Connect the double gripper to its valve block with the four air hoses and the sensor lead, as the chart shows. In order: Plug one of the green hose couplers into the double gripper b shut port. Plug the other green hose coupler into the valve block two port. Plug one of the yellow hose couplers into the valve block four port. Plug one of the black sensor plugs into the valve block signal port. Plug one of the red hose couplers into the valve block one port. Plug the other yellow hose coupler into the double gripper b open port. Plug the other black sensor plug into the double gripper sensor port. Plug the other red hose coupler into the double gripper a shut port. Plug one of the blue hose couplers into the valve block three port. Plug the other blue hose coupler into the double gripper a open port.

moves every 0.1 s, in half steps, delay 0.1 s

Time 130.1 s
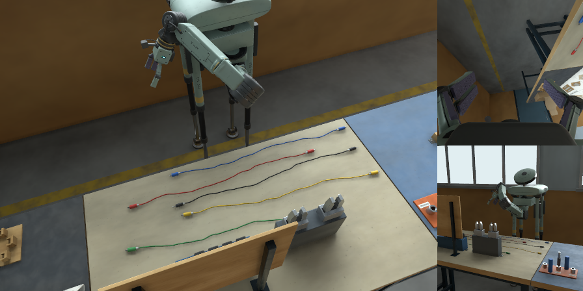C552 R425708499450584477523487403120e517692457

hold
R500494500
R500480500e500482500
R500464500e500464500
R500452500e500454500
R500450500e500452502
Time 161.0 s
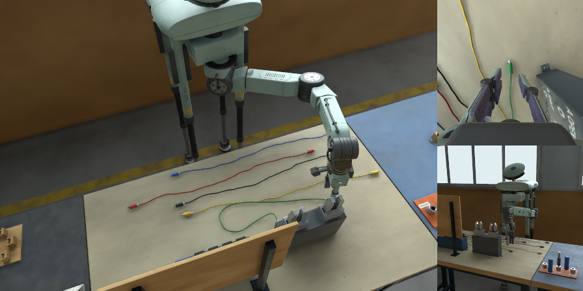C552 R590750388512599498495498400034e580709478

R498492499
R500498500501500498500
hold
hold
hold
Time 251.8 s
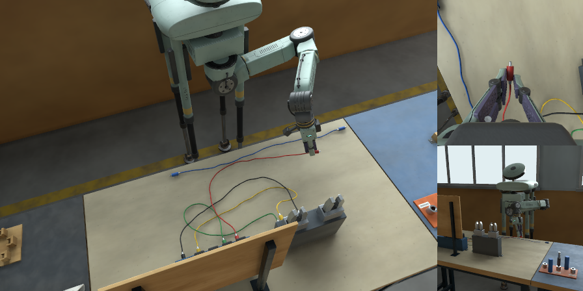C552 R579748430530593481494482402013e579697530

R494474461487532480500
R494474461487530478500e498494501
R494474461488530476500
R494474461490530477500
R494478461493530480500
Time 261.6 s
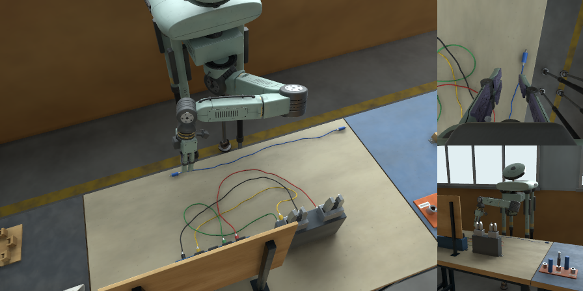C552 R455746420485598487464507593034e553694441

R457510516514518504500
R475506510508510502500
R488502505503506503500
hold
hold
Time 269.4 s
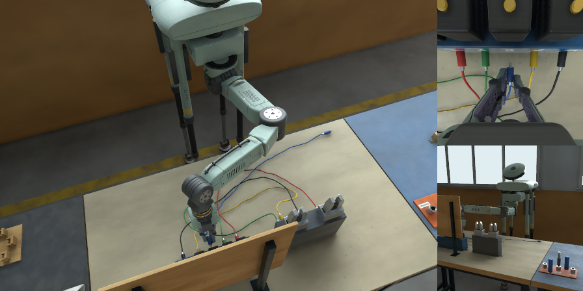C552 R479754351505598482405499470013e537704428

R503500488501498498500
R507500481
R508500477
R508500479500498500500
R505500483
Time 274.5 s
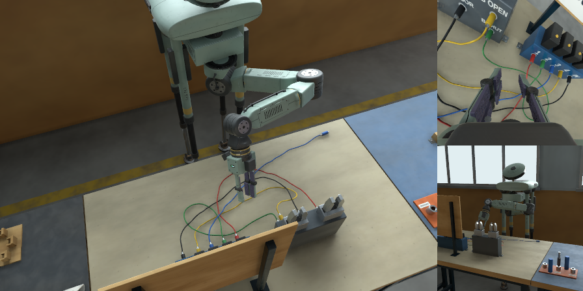C552 R517737384511583445431466436034e579701478

R581500577503470505500e524506591
R583502578505468503500e519504592
R583502578505468503500e515508593
R585502578503468503500e510510598
R583500578501468502500e504512596
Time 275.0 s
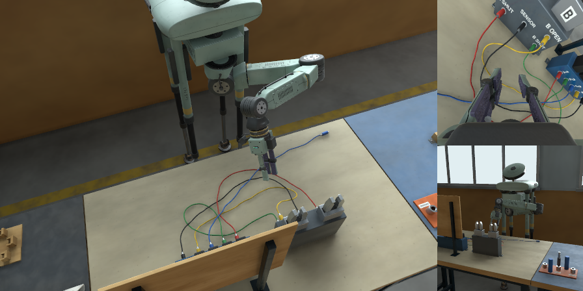C552 R538737404522584450452465420034e584704503

R585500578501466502500e497510597
R583502578501468502500e492514595
R583504578503468503500e489516596
R579504577505468505500e484514585
R576508574508470508500e482514576
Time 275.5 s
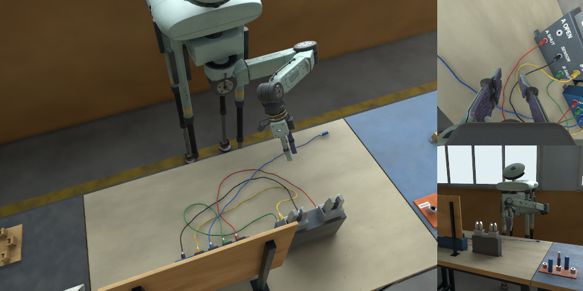C552 R560737425533585458478464409034e582708529

R576512574512470511500e481514565
R572516571514470516500e482510553
R571518570518470519500e484506545
R569520570520472518500e484494537
R569520568523472516500e479460532
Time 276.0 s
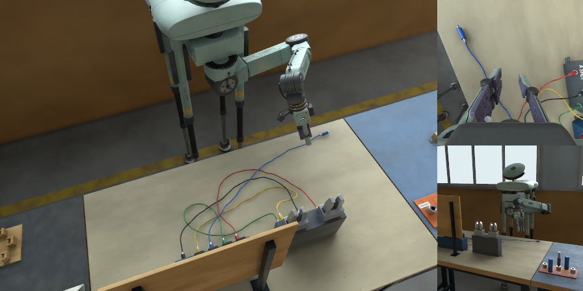C552 R579741443529593477507474404034e577711543

R567520567523470516500e480454530
R567518567521470514500e480452522
R560516561520472511500e482450514
R553514551516476508500e488462505
R538510537513484505500
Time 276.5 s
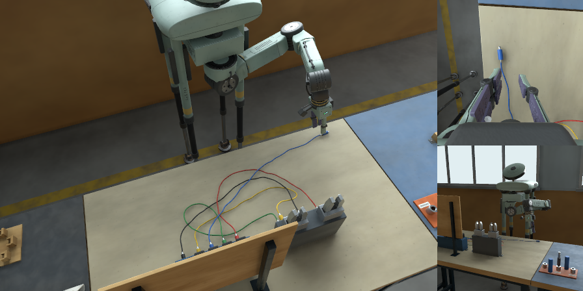C552 R596746460519598501534495406034e572699548

R524506525510490503500
R510502511
hold
hold
hold
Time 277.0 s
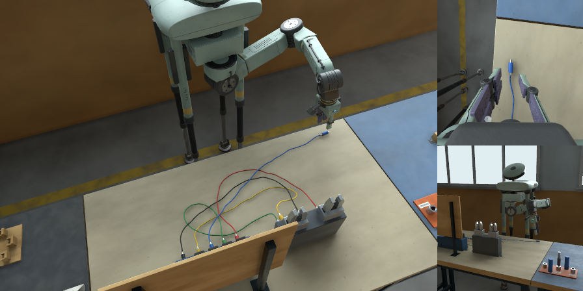C552 R600747465517598508540500408034e572698548

R500500500
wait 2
R500508500
R501518498
R502534499
R504546501
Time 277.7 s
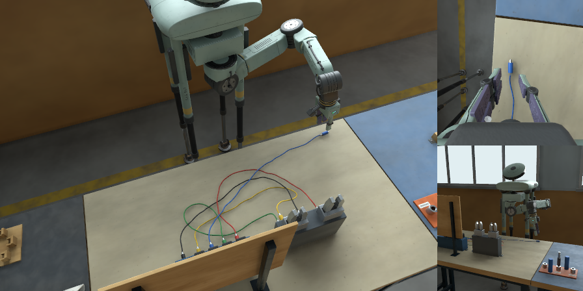C552 R600751464517598508540500408034e573700548

R502554501500498500500
R502552501e503524505
R502544499e501514504
R502534501
R500522500
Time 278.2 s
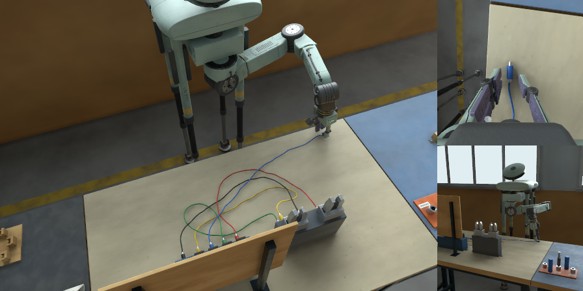C552 R601763465517598508541500409034e574706548

R500512500
hold
hold
R500504500500500500466
hold
hold
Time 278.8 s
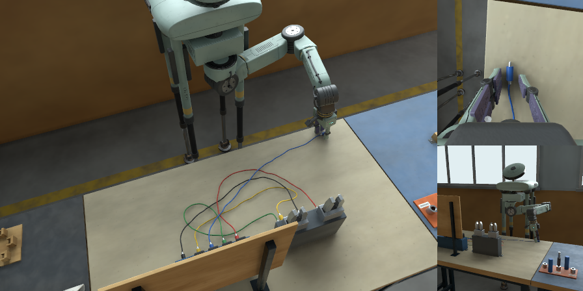C552 R601764465517598508541501409032e574707548

R501504498498500499500
hold
R500502500
hold
hold
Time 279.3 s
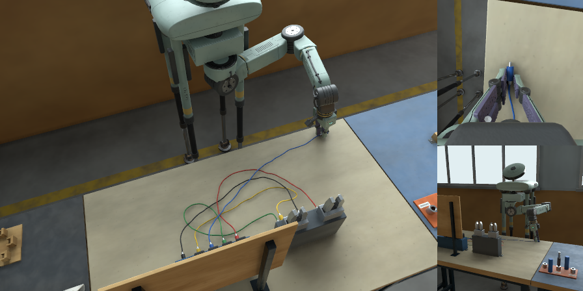C552 R601764465517598508541500409013e574707549

hold
hold
R501494498
R501486498
R499472498499502498500
R497462495497504497500
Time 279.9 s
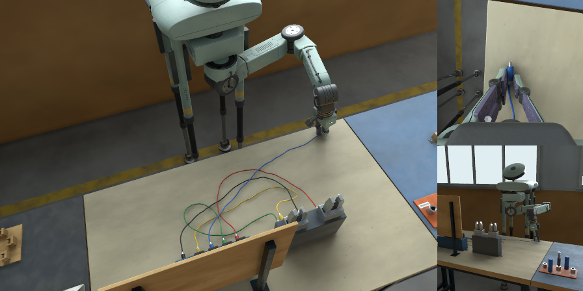C552 R601763464517598507540500409013e573706549

R495456486495510495500
R493456478492514490500
R490458468488520484500e494488509
R489464464484524481500e490490514
R488468460483528477500
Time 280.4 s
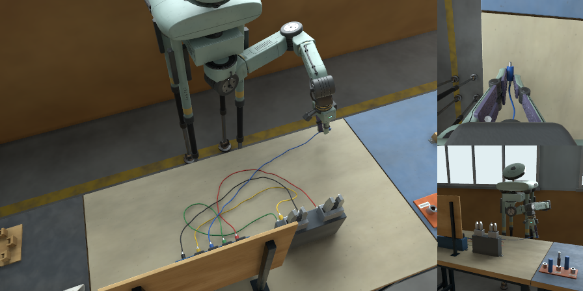C552 R599751459527596497528489405013e572702550

R486470459485528478500
R486466459486526476500
R486468459486524476500
R486468459486526474500
R486468457489526472500
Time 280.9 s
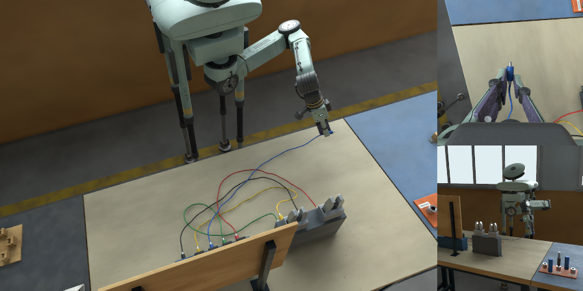C552 R595743448544587477501474404013e571703552

R484472457492526475500
R482478452495526478500e506488485
R479484445501530482500
R478492443506532483500
R477496438510534486500
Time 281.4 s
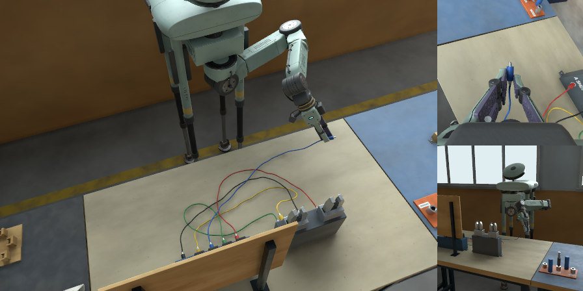C552 R591737436553576461471473408013e574701547

R475498438511534488500
R474500435511536488500e518484449
R474500435511534488500e516482448
R477500438513534489500e514482448
R476500442516532494500
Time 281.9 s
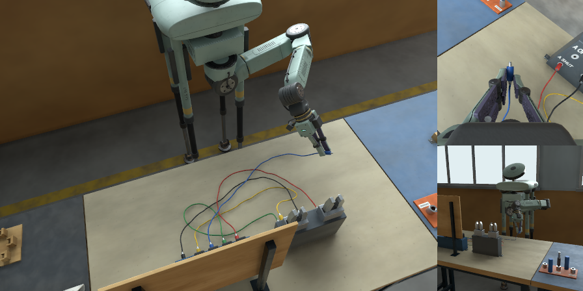C552 R584737419548575454443487419013e578697533

R479498447519530499500
R480498451522526502500
R481500456525526507500
R480500458526524511500
R482498460526524511500
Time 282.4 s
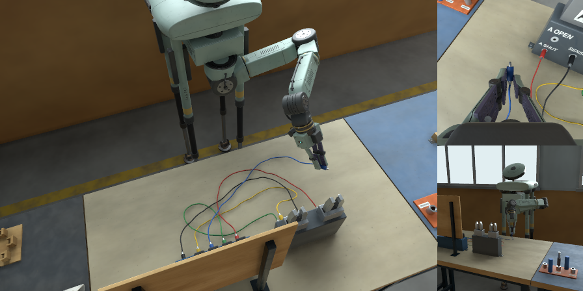C552 R579737406535584459424501435013e581693516

R482498458526526511500e501486432
R482498460524526512500
R482498458523526514500
R482500458521526514500
R484502457519526513500
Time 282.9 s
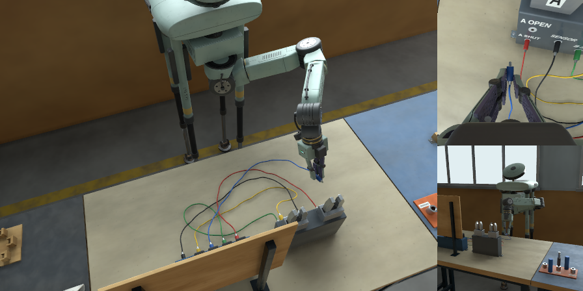C552 R574736395516595473410503456013e581692497

R491508456514520510500
R497514456511516507500
R503518457507510504500e491508448
R508518463e492506461
R508514471500500500500e494506474
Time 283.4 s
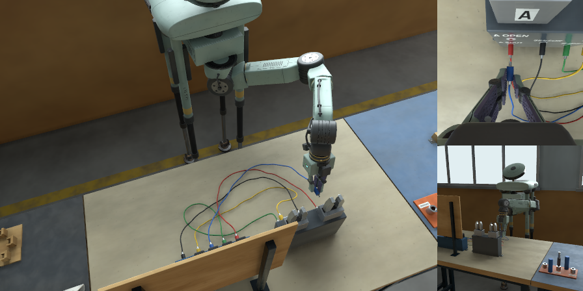C552 R572739385506598482405500469013e579694484

R506510483
R502504492
hold
hold
hold
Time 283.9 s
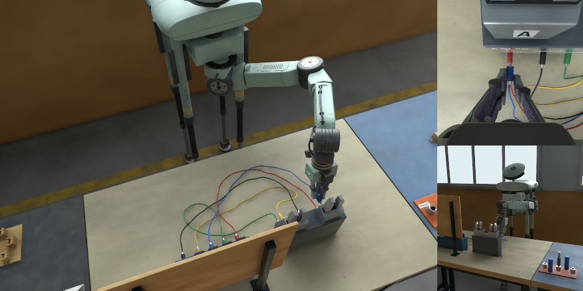C552 R574741381506598482405500469013e578695481

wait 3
R502500494
R505500487
R507500481
R508500477499500502500
R508500479
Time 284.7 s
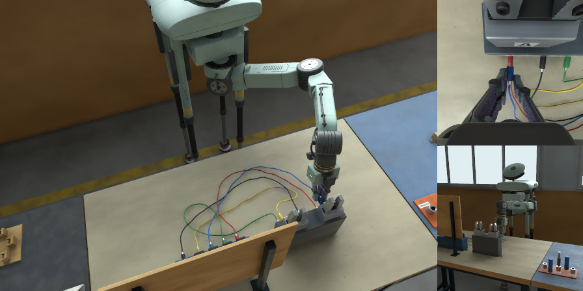C552 R575741377505598482405500470013e577696477

R506502483
R504500485
R504500485
R506500485
R506500483
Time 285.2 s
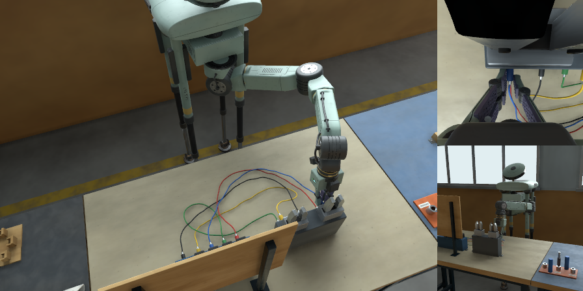C552 R576741374505598483405499469013e576697473

R507500481
R508500479
hold
hold
R503502490
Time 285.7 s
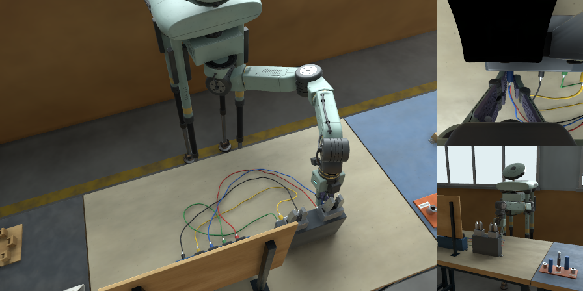C552 R576741373504599485405499469013e575697471

R501502498e504492516
R500502500e504492516
Re502496507
hold
hold
hold
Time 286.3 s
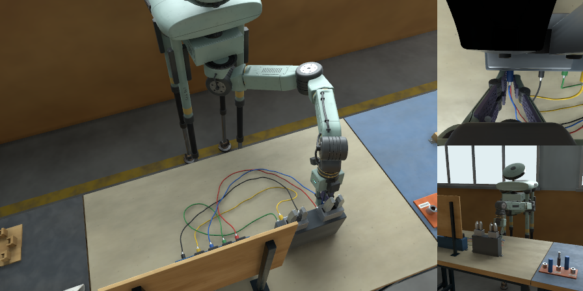C552 R576741374505598483405499469013e576696473

R499500502
R499500504
hold
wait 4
R499500504500500500510
R499500502500500500521
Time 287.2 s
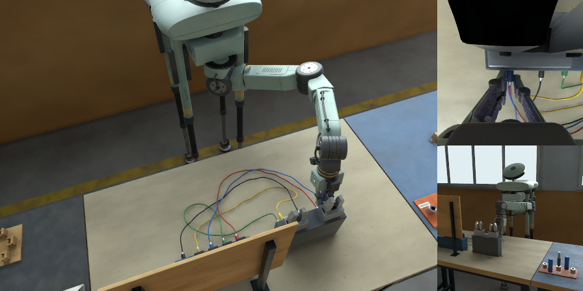C552 R576741374505598482405499469013e576696474

hold
hold
hold
hold
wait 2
R499496504
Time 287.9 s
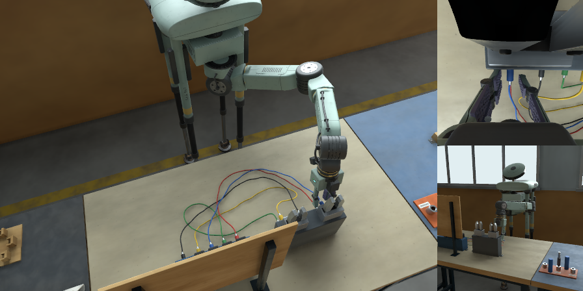C552 R576741374505598482405499469034e576696474

R498488508
R495476517
R493466525501500498540
R488458538497500495540
R483456547494500492540
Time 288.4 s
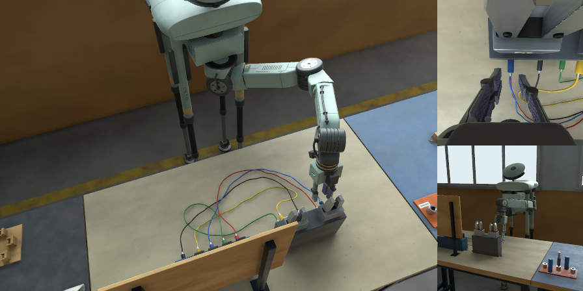C552 R574734379507598481405501469037e577692479

R483460558487500488540e510472579
R481466565481500485540e511476594
R479472571478498480540e516504597
R478472575475498477540e516518597
R478474575473498476540e507512601
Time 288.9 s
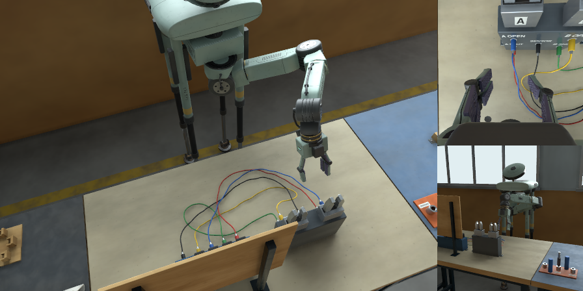C552 R570726394521592467406509468074e580689497

R478474575473500476540e496502602
R481478565478500480532
R483482556482498483500
R488488538487498488500
R491492525492500492500
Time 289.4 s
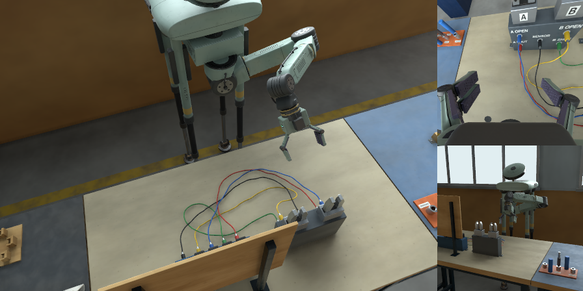C552 R565720412538577448409520463120e579691524

R497496510
hold
hold
R500500500
hold
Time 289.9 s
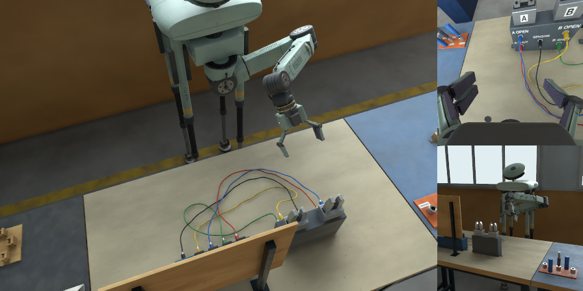C552 R564720413539575447409521463120e579692525

hold
hold
hold
hold
hold
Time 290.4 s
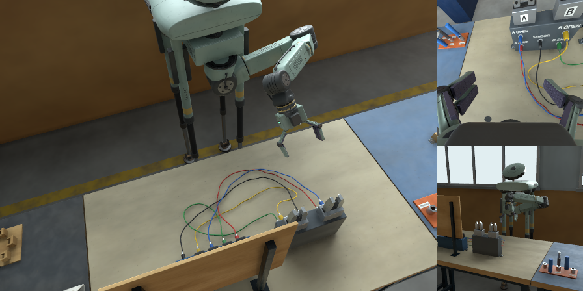C552 R564719413539575447409521463120e579692525

hold
hold
hold
hold
hold
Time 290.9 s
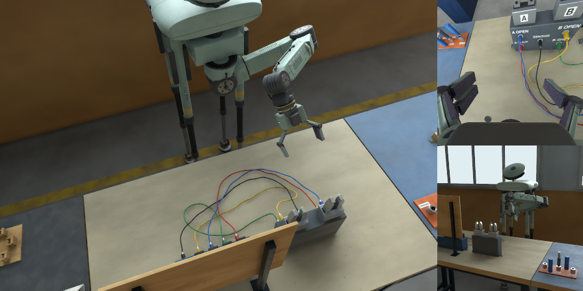C552 R564719413539575447409521463120e579692525

done
